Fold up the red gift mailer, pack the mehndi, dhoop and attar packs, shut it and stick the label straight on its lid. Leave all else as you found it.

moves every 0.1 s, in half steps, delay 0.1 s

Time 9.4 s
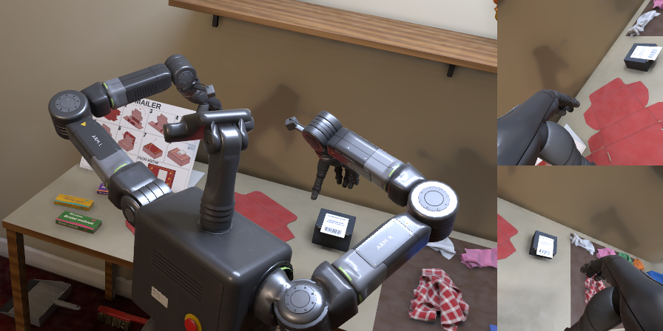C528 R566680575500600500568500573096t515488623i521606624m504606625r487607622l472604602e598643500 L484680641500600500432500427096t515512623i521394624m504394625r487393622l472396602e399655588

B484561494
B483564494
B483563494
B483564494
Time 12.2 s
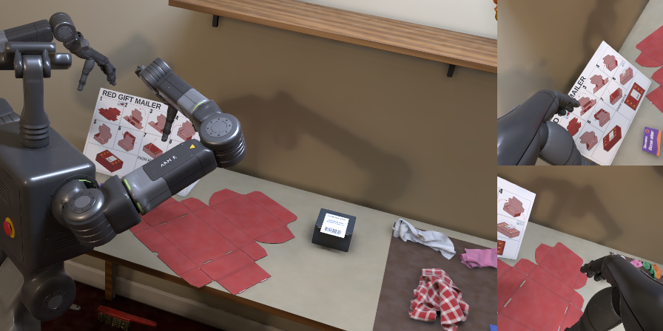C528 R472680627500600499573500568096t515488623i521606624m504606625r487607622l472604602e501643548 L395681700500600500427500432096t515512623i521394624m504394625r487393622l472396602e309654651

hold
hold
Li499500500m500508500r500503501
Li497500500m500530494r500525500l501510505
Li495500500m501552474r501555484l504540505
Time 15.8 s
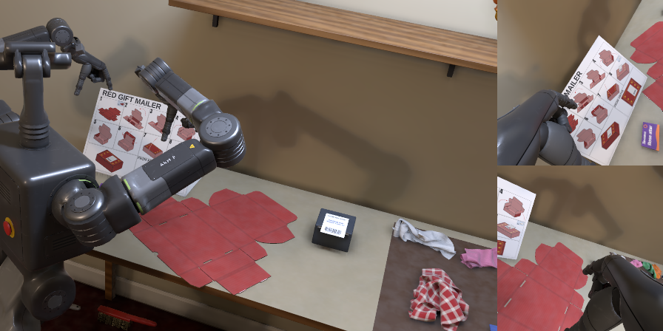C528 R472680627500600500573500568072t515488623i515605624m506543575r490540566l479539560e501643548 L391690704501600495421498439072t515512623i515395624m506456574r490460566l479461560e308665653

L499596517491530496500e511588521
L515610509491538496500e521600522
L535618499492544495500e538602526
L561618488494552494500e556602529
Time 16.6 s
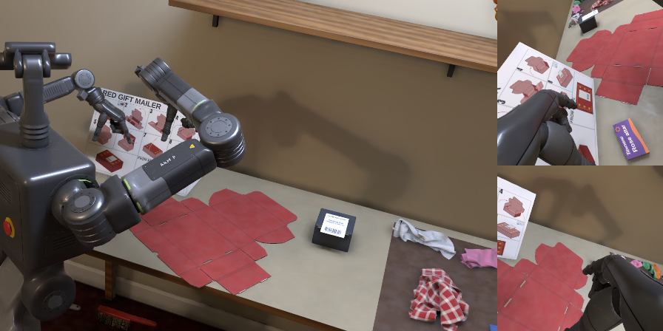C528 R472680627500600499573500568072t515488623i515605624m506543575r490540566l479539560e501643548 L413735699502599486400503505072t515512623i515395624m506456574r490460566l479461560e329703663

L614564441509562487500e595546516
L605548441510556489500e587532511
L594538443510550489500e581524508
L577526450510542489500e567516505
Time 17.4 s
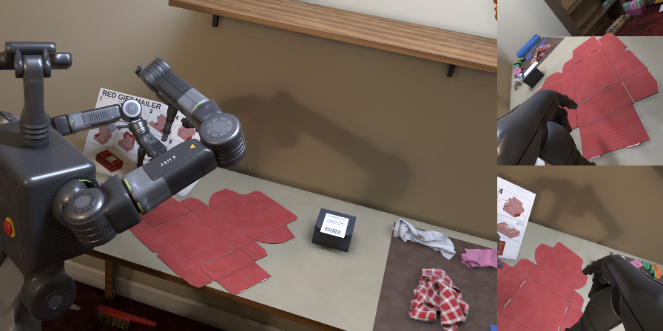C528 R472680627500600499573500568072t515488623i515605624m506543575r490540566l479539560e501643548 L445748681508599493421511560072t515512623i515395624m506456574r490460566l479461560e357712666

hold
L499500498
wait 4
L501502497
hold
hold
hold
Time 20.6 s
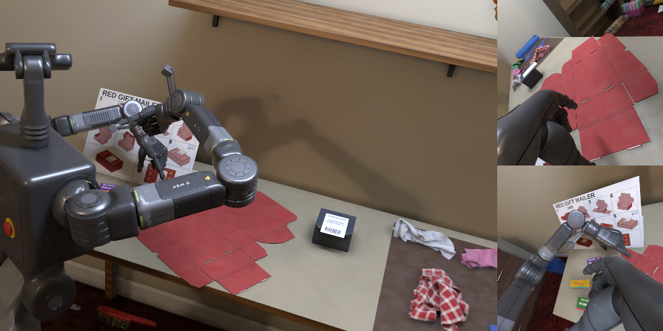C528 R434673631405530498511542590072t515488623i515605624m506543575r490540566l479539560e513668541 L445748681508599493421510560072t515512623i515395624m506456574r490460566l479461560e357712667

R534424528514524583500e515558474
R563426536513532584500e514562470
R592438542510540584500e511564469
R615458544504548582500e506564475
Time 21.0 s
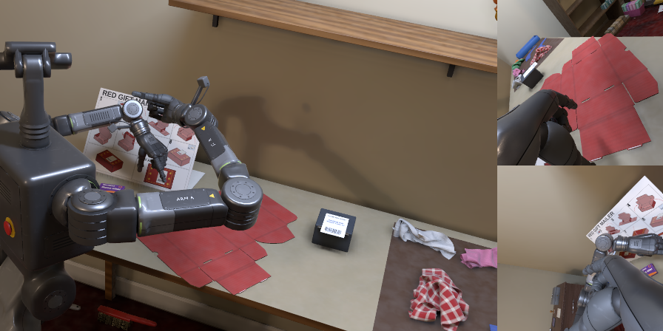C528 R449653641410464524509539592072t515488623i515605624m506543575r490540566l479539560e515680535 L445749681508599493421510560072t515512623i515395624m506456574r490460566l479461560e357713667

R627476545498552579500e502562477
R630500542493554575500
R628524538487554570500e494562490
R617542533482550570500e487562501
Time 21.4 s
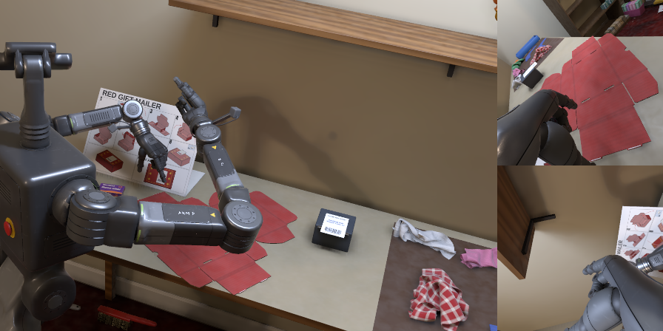C528 R475652650449431551518549585072t515488623i515605624m506543575r490540566l479539560e515693532 L445748681508599493421510560072t515512623i515395624m506456574r490460566l479461560e357712667

R604558527476546571500e482562509
R595574521471544575500e478564514
R589592510465540581500e475562516
R599624500461540595500e473562510
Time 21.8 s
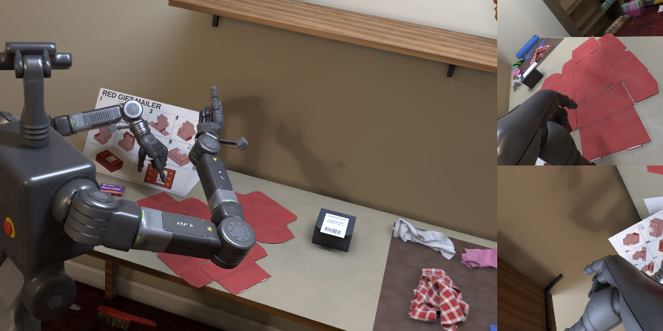C528 R499667655508433573509574567072t515488623i515605624m506543575r490540566l479539560e511706534 L445748681508599493421510560072t515512623i515395624m506456574r490460566l479461560e357713667

R608652480457540605500e479552497
R612674456456542610500e487540480
R601672435458540606500e498526466
R590662418464540600500e506514456
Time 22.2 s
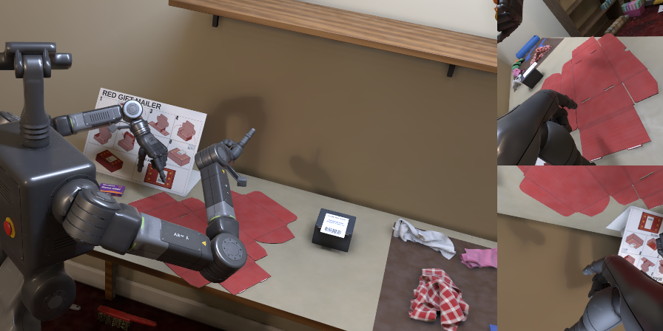C528 R524703647564487575462581546072t515488623i515605624m506543575r490540566l479539560e508715530 L445748681508599493421510560072t515512623i515395624m506456574r490460566l479461560e357712667

R575644406469540595500e509508450
R560626399472540588500e509502450
R544608397475540584500e509498450
R530588401478540578500e508496453
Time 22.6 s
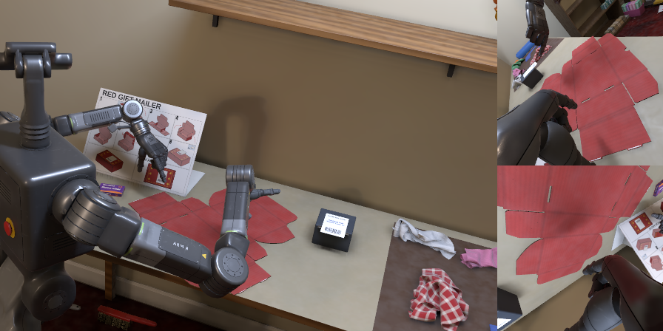C528 R538736623570554547428549550072t515488623i515605624m506543575r490540566l479539560e510716519 L445748681508599493421510560072t515512623i515395624m506456574r490460566l479461560e357712667

R519572406480538574500e506494454
R509556409483536567500e506494456
R504540415485534563500e504494457
R501530422487532558500e502494461
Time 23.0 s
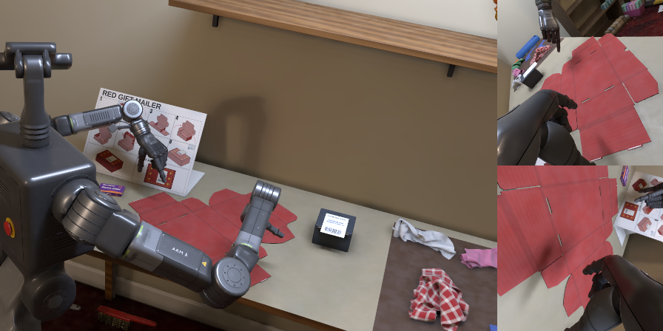C528 R539747605547584526426522563072t515488623i515605624m506543575r490540566l479539560e511715509 L445748681508599493421510560072t515512623i515395624m506456574r490460566l479461560e357713667

R497518431488528552500e502492466
R495510439490526549500e501492468
R495506447492524543500e501494471
R496500453494520536500e500494474
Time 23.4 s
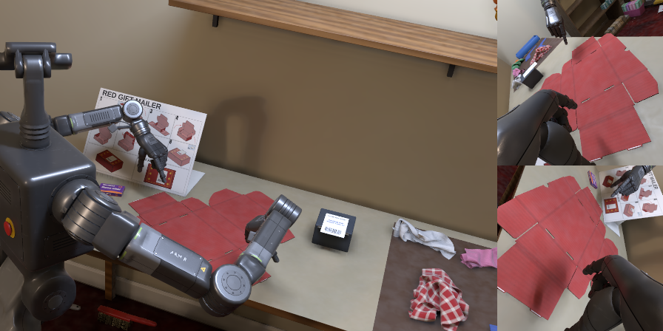C528 R537750592518598513435502576072t515488623i515605624m506543575r490540566l479539560e511713502 L445748681508599493421510560072t515512623i515395624m506456574r490460566l479461560e357712667

R496498460496516531500e501496478
R496496467495514527500e500494481
R497496476497510521500
R498496482498508515500
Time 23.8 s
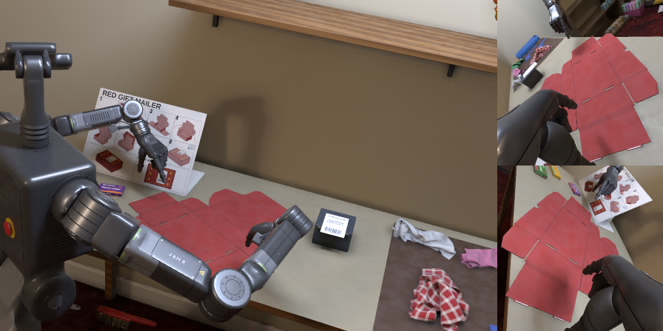C528 R536749584498600509445491583072t515488623i515605624m506543575r490540566l479539560e511712498 L445748681508599493421510560072t515512623i515395624m506456574r490460566l479461560e357712667

R497498488497506511500
R497498492499502506500
hold
R500502500
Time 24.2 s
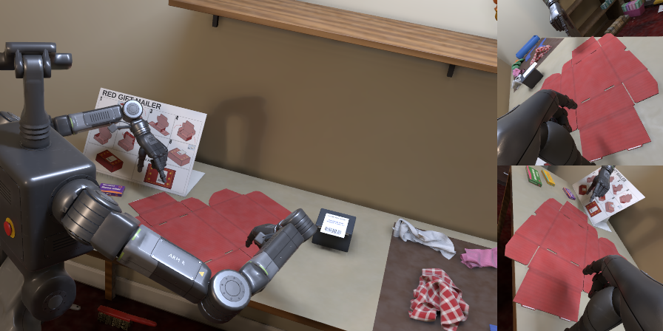C528 R535748583494599509446490584072t515488623i515605624m506543575r490540566l479539560e511712497 L445748681508599493421510560072t515512623i515395624m506456574r490460566l479461560e357712667

hold
hold
hold
hold
R499502498
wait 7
R497502499
hold
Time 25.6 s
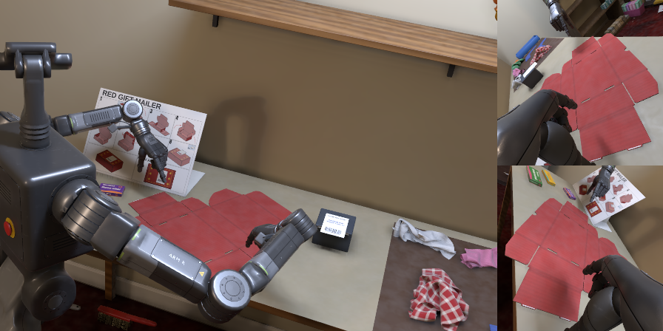C528 R535748583494599509446490584072t515488623i515605624m506543575r490540566l479539560e511712497 L445748681508599493421510560072t515512623i515395624m506456574r490460566l479461560e357712667

R499502498
hold
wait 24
R495522503500496500500t500504501i500492501 L494522501502506499500t500496501i500509502
R493548507499490498500t500509501i500486501 L489546502503510501500t500491502i500515502
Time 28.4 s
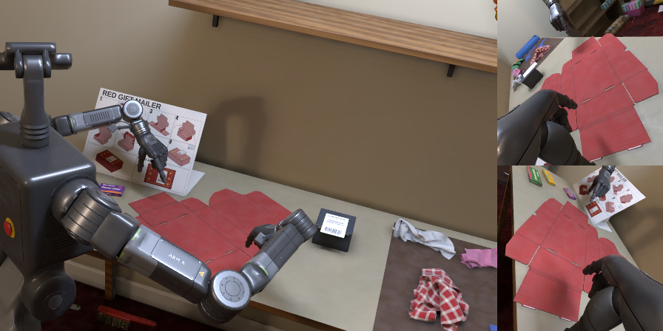C528 R535750583494599509446490583069t515489623i515602625m506543575r490540566l479539560e511713498 L445750681508599494422510562070t515511623i515397624m506456574r490460566l479461560e357713666

R491576508497488499500t500511501i500485497 L494576499501510502500t500489501i500516497
R492590505499490498500t500511500i500487490 L500590496501508502500t500488500i500511492
R490580504499494498500t500511495i501488483 L501580494503506501500t500490495i501510484
R494554501500496500500t500512488i500496493 L500556496502504499500t500490490i500505491
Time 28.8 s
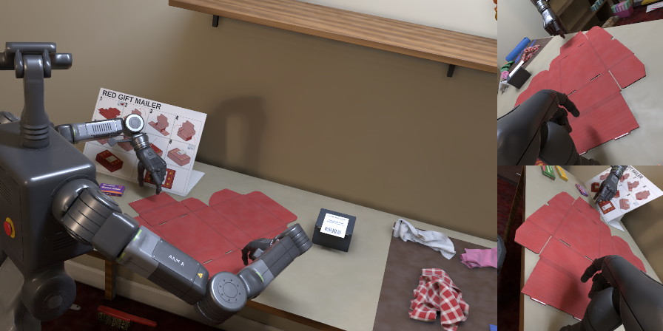C528 R533767584494600507439491579040t515506622i516580611m506543575r490540566l479539560e508719502 L444767681507600495426509567042t515494622i516419613m506456574r490460566l479461560e359718664

R498526501t500511483i500497493 L499528498500502500500t500489483i500503492
Rt501512495i501493497m500500498r500501499l500501498 L499510498t501490493i500504498
Rt499497502i500499497m500500499l500500499 Lt500487501i502514493m500500498r500500498l500499498
Rt500500497i500501499 Lt500500498i500500498m500501500r499500500l500499500
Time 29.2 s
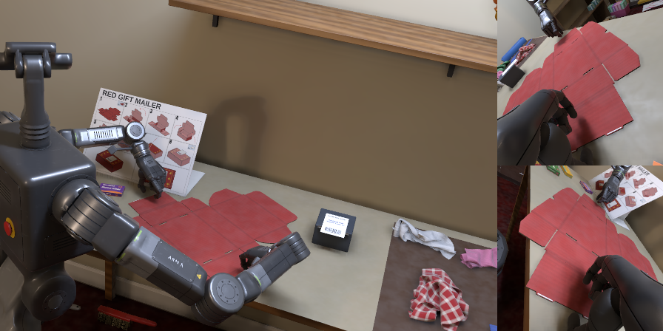C528 R533769585494600507439491579029t516516613i516576608m506543573r490540566l478539559e508720503 L444769680507600494426509567026t516482613i516426608m506456574r490460565l479461559e360720663

Rm500500501 Lt500496493i500502498m500501500r499500500l500500499
R499502498t500502494r500500501 Lt500505494i499493501m500500501r500500501l500500501
hold
Lt500504500
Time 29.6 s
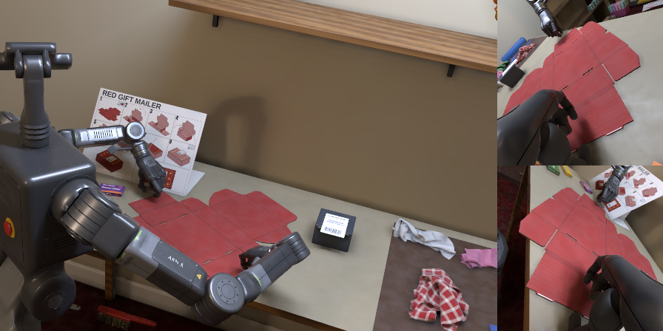C528 R533770584494600507439491579030t516516607i516578608m506543574r490541566l478539559e508720503 L444769681507600494426509567029t516483607i516423607m506457574r490460566l478461560e360720663

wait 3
L499504498
R500506500 L499508498
R500510500 L500510500
R497512499 L500510500
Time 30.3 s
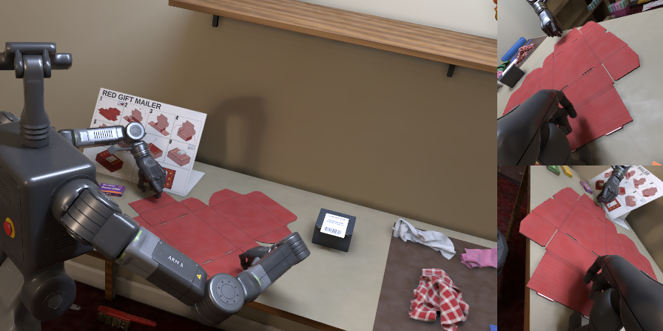C528 R533770585494600507439491579030t516516607i516578608m506543574r490541566l478539559e508720503 L444770681507600494426509567031t516484607i516422607m506456574r490460566l478461560e360720663

R499512498 L499510498
R499512498 L497512499
R499512498 L498514501
R500512500 L500514500
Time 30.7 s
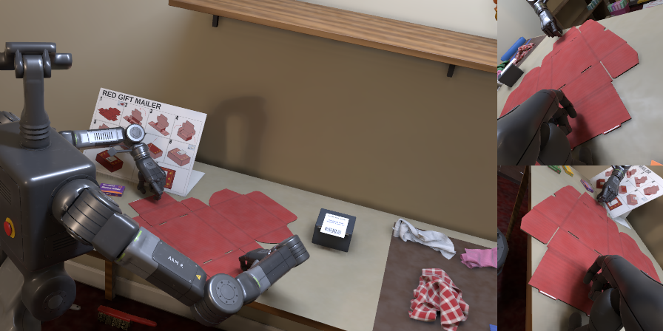C528 R533772584494600507439491579030t516516607i516578608m506543574r490541566l478539559e507721504 L444772681507600494426509567031t516484607i516422607m506456574r490460566l478461560e361721662

R500514500 L499512498
R497514499 L499512498
R499502498 L499502498
hold
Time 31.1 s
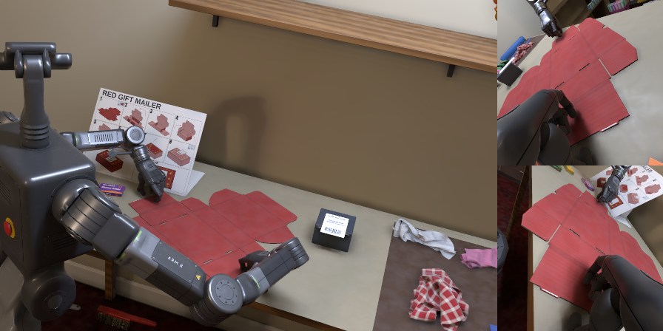C528 R533774584494600507439491579030t515516607i516578608m506543574r490541566l478539559e507721504 L444774681507600494426509567031t516484607i516422607m506456574r490460566l478461560e361721662

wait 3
Rt500499500
hold
R493502504 L504502495
R487504510499500498500 L510504489
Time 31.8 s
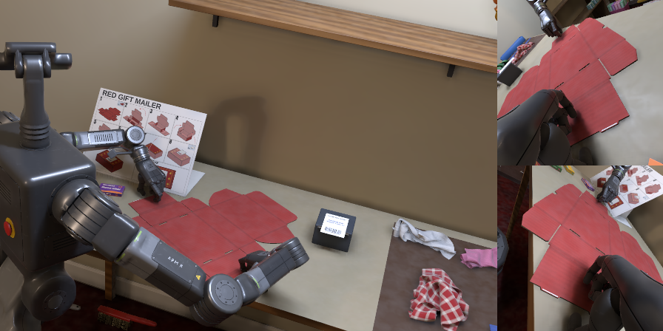C528 R533774585494600507439491579030t516516607i516578608m506543574r490541566l478539559e507721504 L444774680506600494426509567031t516484607i516422607m506456574r490460566l478461560e361721662

R485504514 L514504484
R487504513 L512504485
R490498511t501500500 L509498487t499500499
R494490506 L503490493
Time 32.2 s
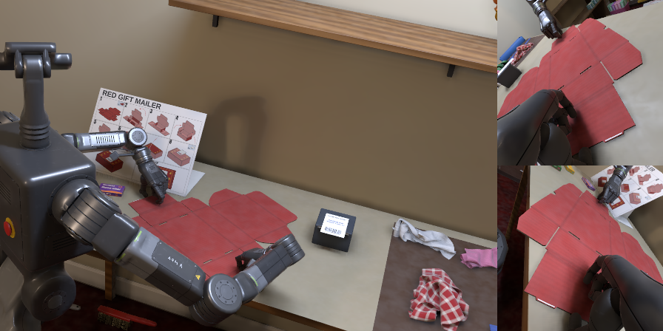C528 R530773587495600506439492579031t516515607i516578608m506543574r490541566l478539559e507722505 L447773678506600495426508567031t516485607i516422607m506456574r490460566l478461560e362722662

R495478503 L502478496
R493466504 L506468494
R489460509 L510462489
R485460514 L514458484t500499499
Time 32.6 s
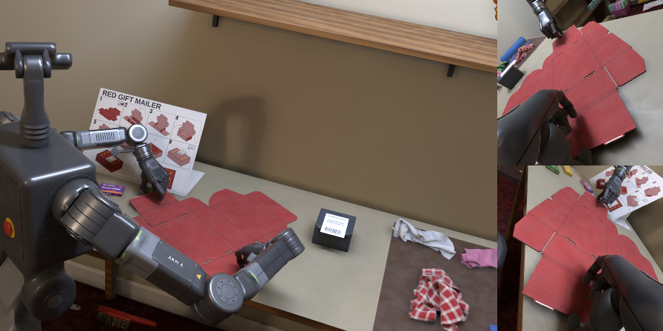C528 R530767588495600506439492579032t517513608i516578608m506543574r490541566l478539559e508720504 L447768677506600495426508567032t515486607i516422607m506456574r490460566l478461560e361720663

R479460523t499503499 L520458476
R473462529t499504498 L526462470t500497499
R468468532 L531470467
R467478535t499504499i500499500 L533478465i500501500
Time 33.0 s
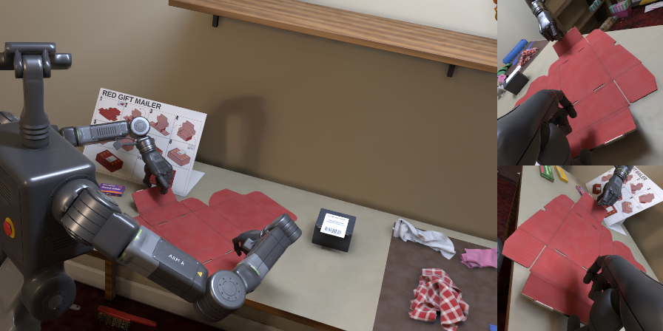C528 R525759592496600506439492579032t516514607i516578608m506543574r490541566l478539559e509718506 L451759673506600495426508567032t516486607i516422607m506456574r490460566l478461560e363718664

R482478528504504502500t499501500i500495500 L525480480503502493500t500499500i500505501
R509474518504512502500i501495500 L515474502508502486500
R539474528504522502500i501495500 L526474531512504481500i500505500
R561482552507528503500i501495500 L550482549513508480500i501505500
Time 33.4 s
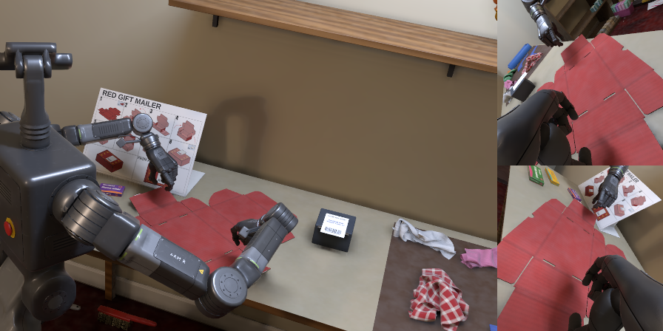C528 R527753598495600508446490584028t515515607i517573608m506543574r490541566l478539559e510717508 L457753673514599500428510569029t515485607i516427608m506456574r490460566l478461560e364718664

R565504570507530503500t501505499i501496499m500500499r500500499 L573504556510512482500t501495499i501504498m500500499l501500499
R563524574504530502500t501500500i500499500m500501500 L577526551509512485500t501500500i500501500m500500501l501500500
R542554559503524501500t501503499i500499500m500501500 L559556529505508490500t501497499i500501500m500500501
R516584537502518499500t501505500m500500501e483518537 L534582509503504493500t501495500
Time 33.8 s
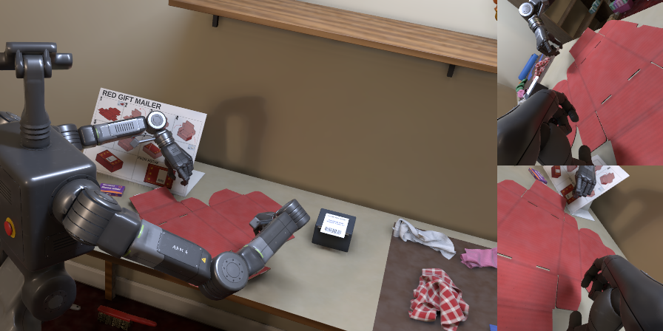C528 R540760613495599513466486593024t516518607i517569607m506544574r490541566l478539559e509717523 L473760683525597504435514575024t517482607i517430607m506456575r490460566l479461560e381717662

R501586516501512497500r500500501e483524515 L513582499
R497564507t500504500 L504562495t500496500m500500499
R497540502502502499500t500503499i500497499m500500499r500499500 L502540496t500498499i501503499
R497530499t501511496i502489495m500500497r500500497l501501498 L501528497t501490497i502511496m500500497r500500498l500500498
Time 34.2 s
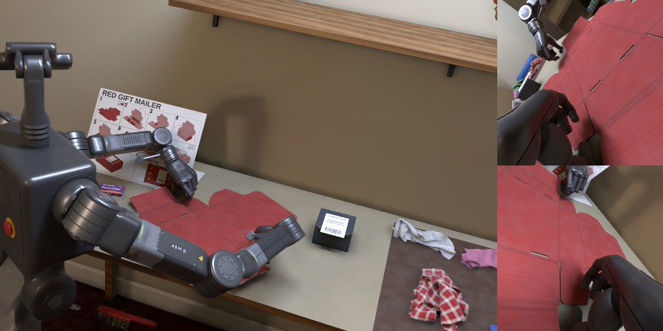C528 R539772615496599513469486594018t517523606i517568607m506544575r490540566l478539559e506721526 L474771682526596504435514575018t517476606i517431607m506456574r490460566l479461560e386720658

R497518499t500501500i499501501m500500499r499500500l501500500 L499520498t501483494i503517492m500500497r500500497l500500497
Ri499505502m500500501r500500501 Lt499501501i499496502m500500501r500500501l500500501
Lr500500502l500500502
R499502498 Lt499512504
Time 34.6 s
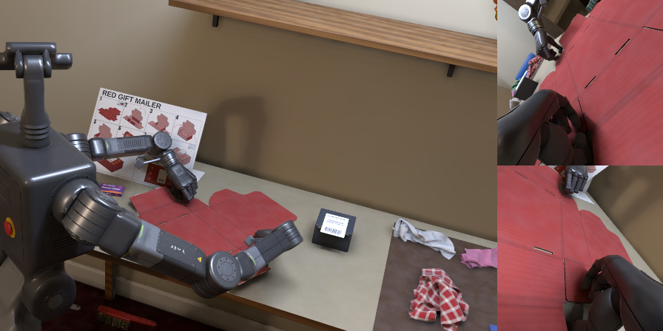C528 R539774615496599513470486594016t517525606i517569608m506544574r490540566l479539559e505722526 L474774682526596504435514575011t517471605i518435607m506457574r490460566l479461560e386721658

Lt499508502
Lt500506502
Lt500505501
Rt500498501
R496502500 L499504498
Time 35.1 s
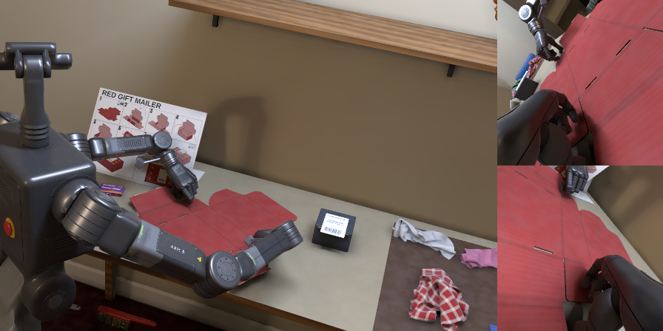C528 R539774615496599513470486594016t517525606i517569608m506544574r490540566l479539559e505722526 L474773682526596504435514575019t517477606i517431608m506456574r490460566l479461560e386721658

R490502504500502500500t501498501 L503504493500502500500t501502501
R488502507 L507504489
R486504511 L512504485t501499501
R489498509t501500500 L509500487
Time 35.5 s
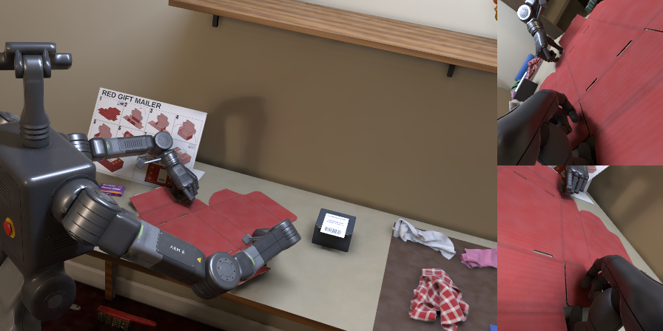C528 R537774617496599513470486595018t517524607i517569608m506544574r490540566l479539559e505722526 L476773681526596504436514575020t517479607i517431608m506456574r490460566l479461560e387721657

R493490504 L505492492t500498500
R493478504t501501499 L505480492t500497499e492492505
R493466507t501502499 L506468491500498500500t500496499e490488511
R490460511t501503498 L510460486498496501500t500495498
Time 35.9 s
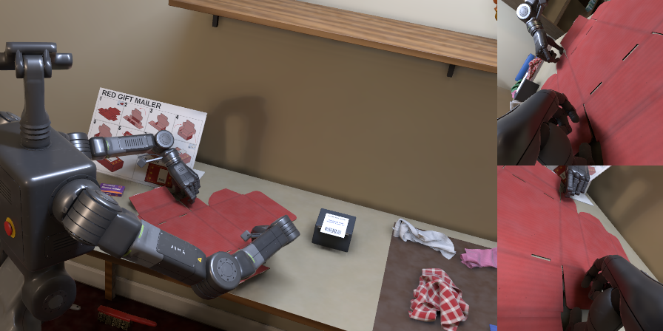C528 R537770617496599513470486595019t517522608i517569608m506544574r490540566l479539559e506721525 L476769680526597505435513575021t517479608i517431608m506456574r490460566l479461560e386720659

R485458514 L514458482497494502500
R479458520t501504498 L520460476495492503500t500494497
R474462526 L527464471495488503500
R469468533t501504499 L533470465493484504500t500495499
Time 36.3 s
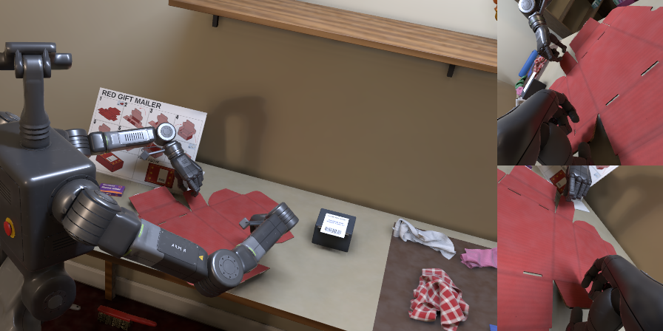C528 R533761621496599513470486595018t517523606i517569608m506544574r490540566l479539559e507719526 L480760677523597504430514570019t516477606i517431608m506456574r490460566l479461560e386718660

R466476536 L536478463492480505500
R464486537504500502500t501504500 L538488462489478505500
R463492539509500504500 L539494461484478501500t501498501
R463502539514500503500 L539504461481478496500t501499501
